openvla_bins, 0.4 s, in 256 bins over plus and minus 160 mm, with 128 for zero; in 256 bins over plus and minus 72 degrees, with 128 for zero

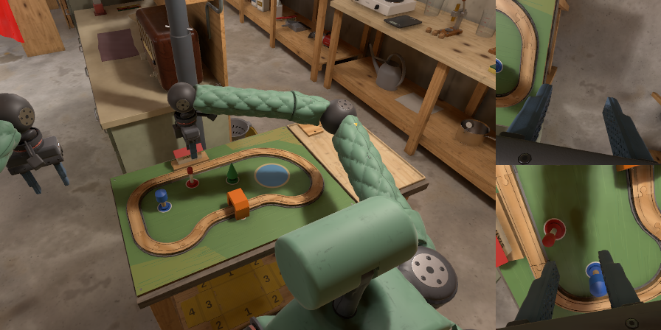R -190 -49 1147, 2 73 68, 41 62 -67, 42. L -490 48 845, 2 73 68, -91 30 -30, 54. Base. Camera 965, -2 -73 -68

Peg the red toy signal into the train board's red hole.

done
